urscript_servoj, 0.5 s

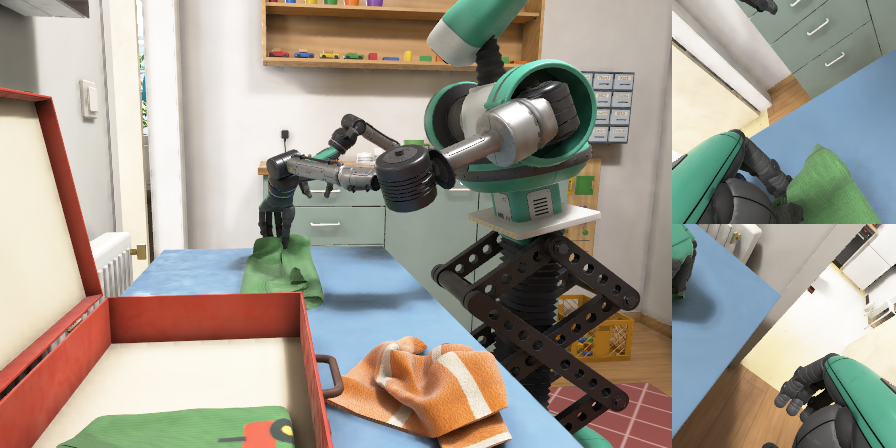R joints -4 60 28 134 56 -81 26, 442 -345 142, -1 0 -100, 100 1 -1, 34, tips 15 22 124, 21 71 125, 4 71 125, -13 71 122, -28 74 109. L joints 79 13 -73 75 81 -59 -28, 547 -110 50, 0 -2 -100, -15 99 -2, 2, tips 16 -35 125, 22 -52 126, 8 -52 126, -13 -48 122, -28 -49 109. Torso joints 160. Base. Camera 578 1138 304, -12 -98 -17, -99 13 1
servoj([-0.0783, 1.0387, 0.4835, 2.3456, 0.9817, -1.4213, 0.4485]) # right
rq_move(164) # right
set_thumb([0.015, 0.022, 0.124]) # right
set_index([0.021, 0.071, 0.125]) # right
set_middle([0.004, 0.071, 0.125]) # right
set_ring([-0.013, 0.071, 0.122]) # right
set_little([-0.028, 0.074, 0.109]) # right
servoj([1.3753, 0.2302, -1.2660, 1.3075, 1.4086, -1.0375, -0.4913]) # left
rq_move(250) # left
set_thumb([0.016, -0.035, 0.125]) # left
set_index([0.022, -0.052, 0.126]) # left
set_middle([0.008, -0.052, 0.126]) # left
set_ring([-0.013, -0.048, 0.122]) # left
set_little([-0.028, -0.049, 0.109]) # left
set_torso([0.160])
set_base([0.000, 0.000, 0.0000])

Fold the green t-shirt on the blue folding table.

servoj([-0.0783, 1.0389, 0.4823, 2.3450, 0.9810, -1.4205, 0.4486]) # right
rq_move(163) # right
set_middle([0.004, 0.072, 0.125]) # right
set_ring([-0.013, 0.072, 0.122]) # right
servoj([1.3742, 0.2662, -1.2287, 1.3315, 1.4591, -1.0592, -0.5609]) # left
rq_move(255) # left
set_thumb([0.021, -0.078, 0.101]) # left
set_index([0.019, -0.027, 0.113]) # left
set_middle([0.005, -0.038, 0.119]) # left
set_ring([-0.013, -0.047, 0.121]) # left
